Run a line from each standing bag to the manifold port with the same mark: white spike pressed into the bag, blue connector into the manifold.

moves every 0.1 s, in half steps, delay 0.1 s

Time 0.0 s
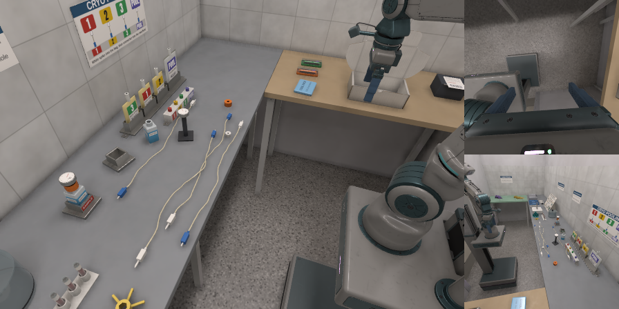C543 R607606434500600500532500595110e635536351

hold
B501500498
B504500491
B508500481
B513500471
B518499462
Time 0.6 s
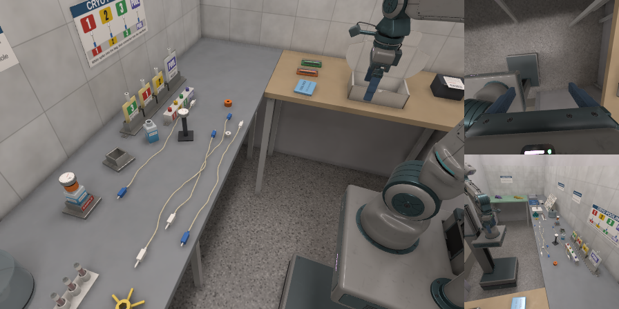C543 R608606436500600501537499593110e633536352

B522499454
R501500502 B525499446
B528498441
B531498433
B534498428
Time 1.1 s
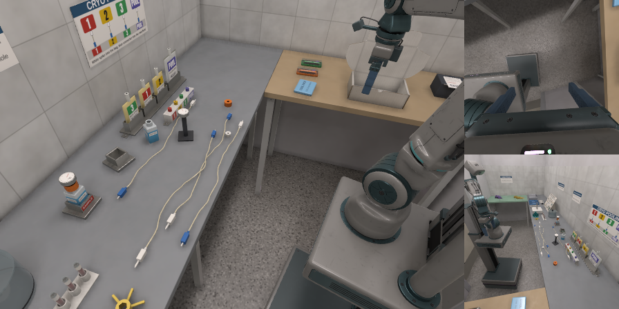C543 R613606445500600500554499584110e620536357

B536497424
B538497418
B539497416
B540497416
B540496414
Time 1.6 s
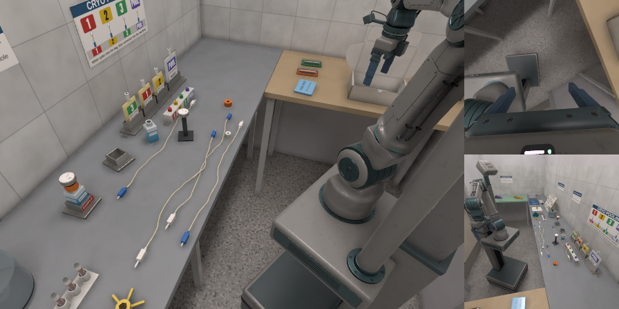C543 R623606456500600500576499565110e605536370

B540496413
B540496416
B539497420
B537497423
B535497426
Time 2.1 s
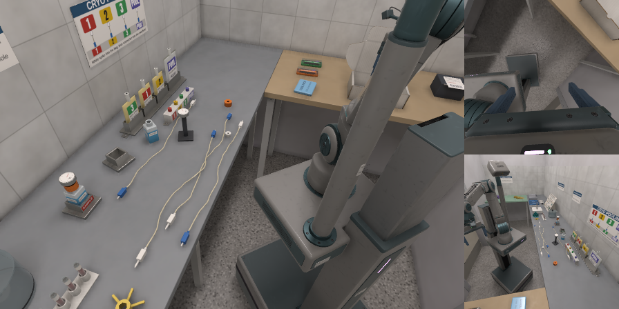C543 R636606464500600500592500539110e593536387

B532497431
B529498438
B526498446
B523498453
B519499460
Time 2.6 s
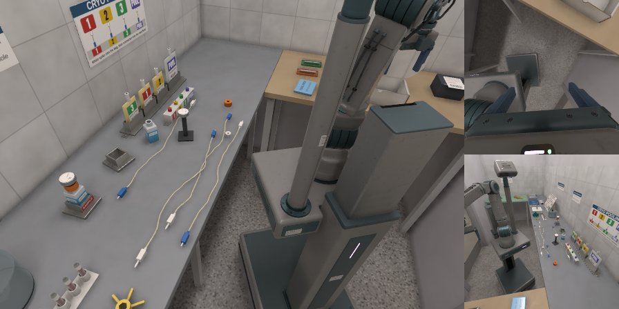C543 R647606466500600500598500518110e588536401

R500500500 B515499469
B511499477
B507499484
R498500501
hold
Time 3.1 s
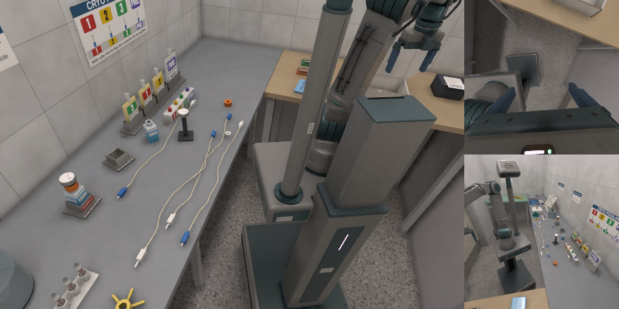C543 R651606468500600500599500511110e588536406

hold
hold
hold
R492502502500496500500 B500500500
R479504504497492499496
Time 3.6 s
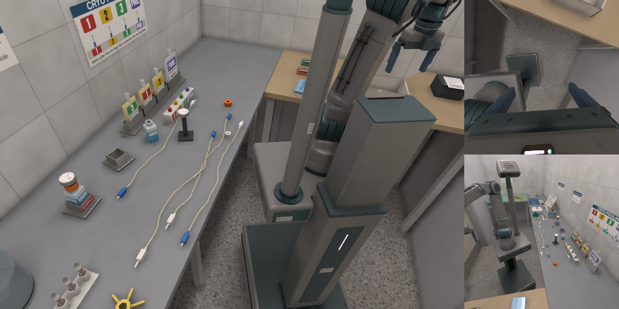C543 R650607467500600500599500512110e587536405

R462508508496484497500
R447514511494478496497
R433516514493470495500
R423518516492466493497
R420518518494464492500
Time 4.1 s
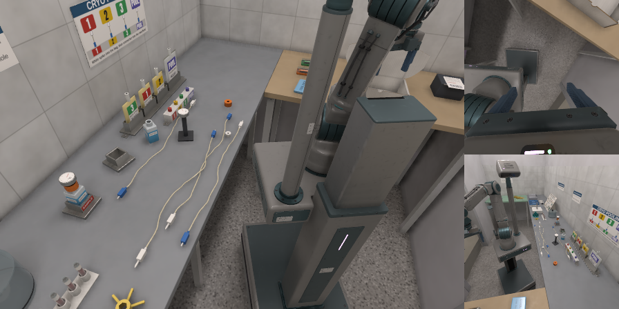C543 R636610471505600495594497533100e586537399

R420520518494466492496
R420520518492464493500
R420520518492464493497
R420518518494464492500
R420518520496464493496
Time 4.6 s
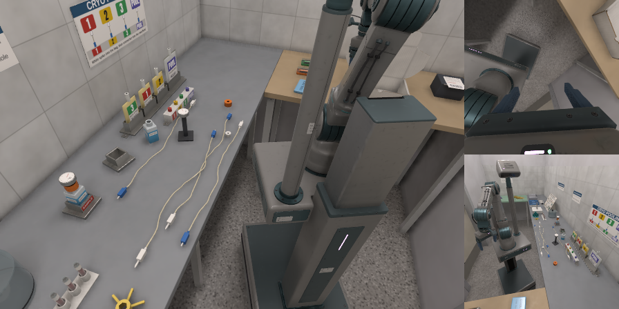C543 R615615476515599492579493561093e587538396

R420518520496464493500
R421518522497466490497
R420520520497466490500
R421520522498464492496
R421518522498464492500
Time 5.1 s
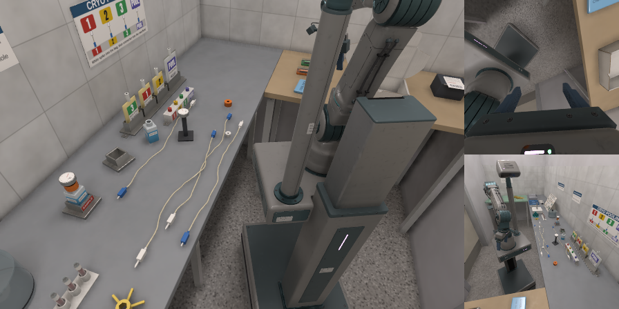C543 R594620482525597495555490583082e589537401

R420518523498464492497
R418518523500464491500
R420518524500464491496
R420518524502464490500
R419518525502462490497
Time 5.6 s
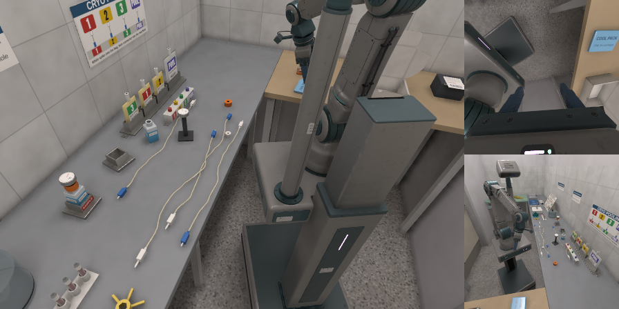C543 R573625489534594504524487596075e587535412

R418518523502462490500
R418518523503464492496
R419518525503464492500
R417518526504464491497
R417516526504462491500
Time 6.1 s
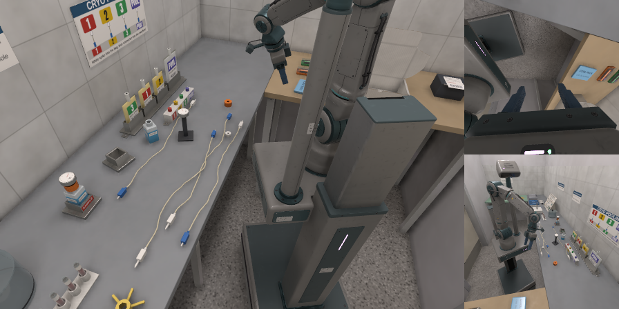C543 R551630495539590518490484598065e581534427

R416516524505462493496
R416518524505462493500
R415518527507464492497
R415518527507464492500
R414518525508462494496
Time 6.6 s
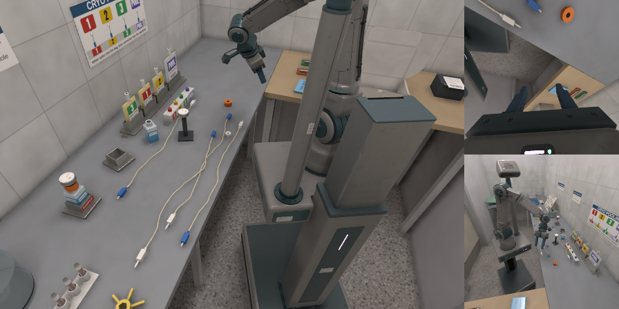C543 R529634503537586535458482589058e571537441

R413518523506462495500
R414516525508462494497
R412516526508462494500
R412516524509462496496
R412518524509462496500
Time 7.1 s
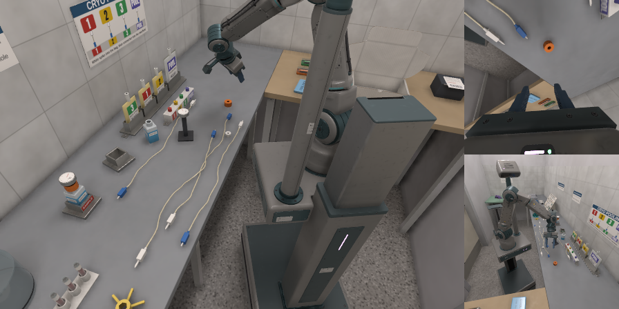C543 R507639509527581551430480568047e560542452

R412518524510462497497
R412516524510462497500
R412516524510462497496
R411516523510462497500
R411518523511462499497
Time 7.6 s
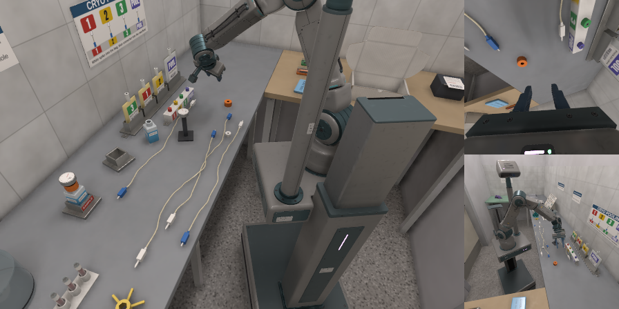C543 R484644516510576564410479539040e549549459

R413518523511462499500
R419522521509464500500
R432530516507470501500
R448538513507478501500
R469542509505488502500
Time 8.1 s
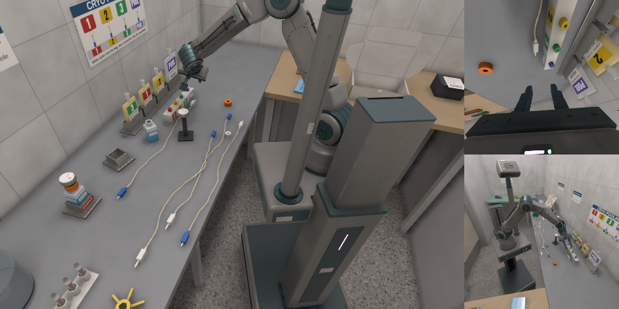C543 R465651521492571570403478511037e540557464

R485538505503494501500
R497524504
hold
R502500499
hold
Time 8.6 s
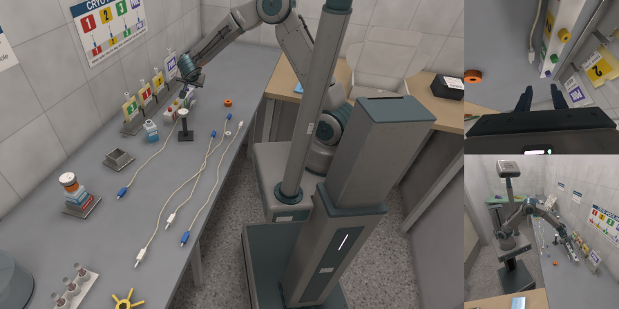C543 R463656522490570571403478508037e537559466

hold
hold
R500502500
R500506500
R500506500
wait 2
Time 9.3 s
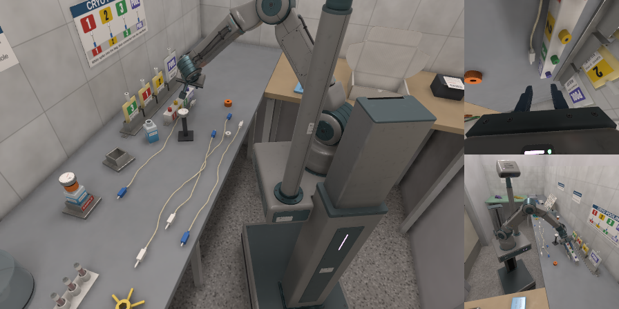C543 R463657521490570571403478508037e536560466

R500508500
R500518500
R502534499
R502548499498502501500
R502556499
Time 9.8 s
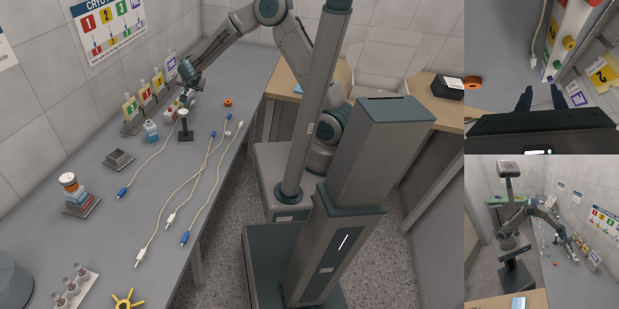C543 R463664521490570571403478509037e534563468

R500552500500502500500
R502540499500502500500
R499526498
R500512500
hold
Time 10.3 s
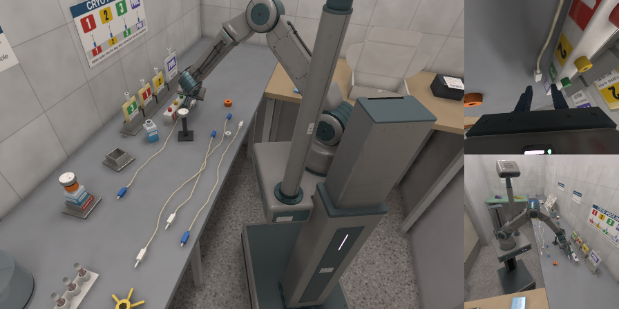C543 R463672521491570571403477510037e530567469

hold
R500512500
R500516500
R500522500498500496497
R498502501499500498500
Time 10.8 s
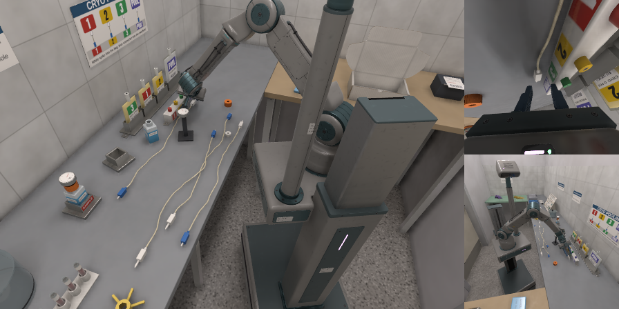C543 R463672521490569572404475510036e529567469

R500502500
hold
hold
hold
hold
R502502499496500497466
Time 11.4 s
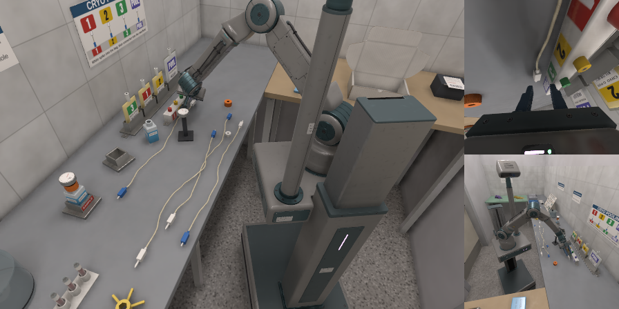C543 R463672521491569571403476510034e530567469

hold
hold
hold
hold
hold
R500500500500500500529
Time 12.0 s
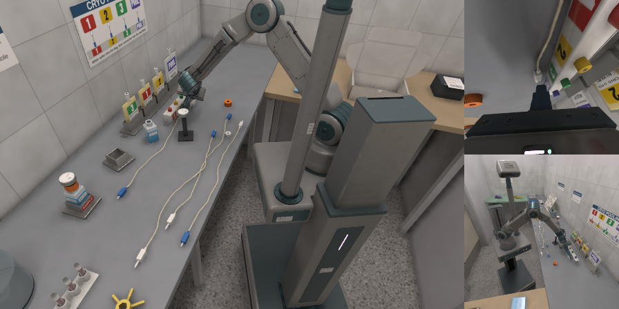C543 R463672521491571570403477511000e530567469

hold
hold
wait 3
R502502499
R502506499502498499500
R504510498
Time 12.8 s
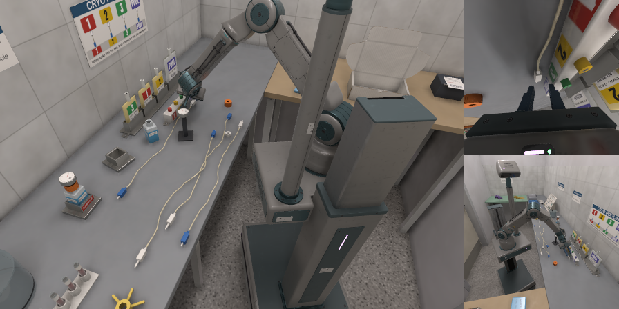C543 R463672521491570571403478510029e530567469

R504510498
R504510500
R503512501
R500512500
R500512500
